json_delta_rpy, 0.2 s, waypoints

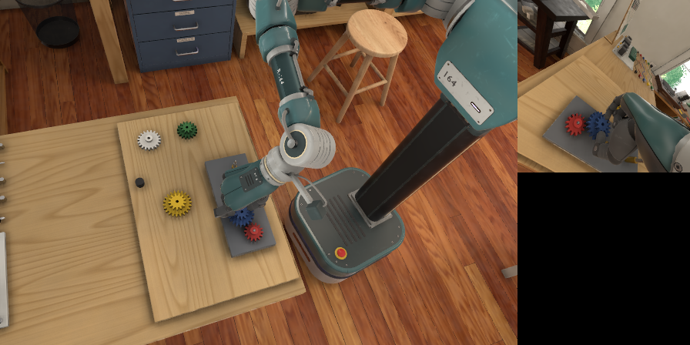R 573 -9 55, -2 -4 -100, 99 -15 -1, 14, tips 18 26 107, 17 66 108, 6 45 64, -10 43 56, -22 42 51. Base. Camera 761 212 771, -33 -35 -88, -87 47 14

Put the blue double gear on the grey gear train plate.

{"arm": {"position": {"x": -0.3, "y": 0.6, "z": -10.1}, "grip": 0.00, "thumb": {"thumb_x": 0.0, "thumb_y": 4.0, "thumb_z": -2.0}, "index": {"index_x": 0.9, "index_y": -5.1, "index_z": -2.0}, "middle": {"middle_x": 0.0, "middle_y": 0.0, "middle_z": -0.1}, "ring": {"ring_x": -0.2, "ring_y": -0.2, "ring_z": 0.1}, "little": {"little_x": 0.3, "little_y": 0.0, "little_z": -0.1}}, "base": {"forward": -0.1, "left": 0.1, "turn_left": 0.0}}
